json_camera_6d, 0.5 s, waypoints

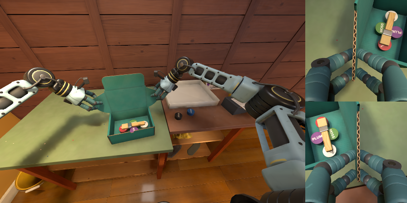R 15 -29 570, -57 59 57, 8 -66 75, 0, tips 19 -5 130, 19 7 131, -19 7 131, -19 -5 130. L -280 15 517, 48 43 76, 51 58 -64, 0, tips 19 6 130, 19 -6 130, -19 -7 130, -19 6 129. Base. Head -13 40. Camera 510, 0 -76 -65
{"right": {"position": [0.015, -0.029, 0.570], "rotation": [-0.816, -0.473, -0.333, 0.075, -0.658, 0.749], "gripper": 0.000, "thumb": [0.019, -0.005, 0.130], "index": [0.019, 0.007, 0.131], "middle": [-0.019, 0.007, 0.131], "ring": [-0.019, -0.005, 0.130]}, "left": {"position": [-0.280, 0.015, 0.517], "rotation": [0.713, -0.698, -0.062, 0.507, 0.576, -0.641], "gripper": 0.000, "thumb": [0.019, 0.006, 0.130], "index": [0.019, -0.006, 0.130], "middle": [-0.019, -0.007, 0.130], "ring": [-0.019, 0.006, 0.129]}, "base": [0.000, 0.000, 0.000], "head": [-0.224, 0.699]}

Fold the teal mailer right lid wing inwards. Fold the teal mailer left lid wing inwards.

{"right": {"position": [0.009, -0.014, 0.553], "rotation": [-0.713, -0.692, -0.109, 0.475, -0.591, 0.652], "gripper": 0.000, "thumb": [0.019, 0.020, 0.114], "index": [0.019, -0.027, 0.105], "middle": [-0.019, -0.027, 0.104], "ring": [-0.019, 0.027, 0.106]}, "left": {"position": [-0.265, 0.027, 0.504], "rotation": [0.488, -0.867, 0.106, 0.810, 0.404, -0.426], "gripper": 0.000, "thumb": [0.019, -0.019, 0.115], "index": [0.019, 0.028, 0.105], "middle": [-0.019, 0.028, 0.105], "ring": [-0.019, -0.026, 0.106]}, "base": [0.000, 0.000, 0.000], "head": [-0.224, 0.699]}
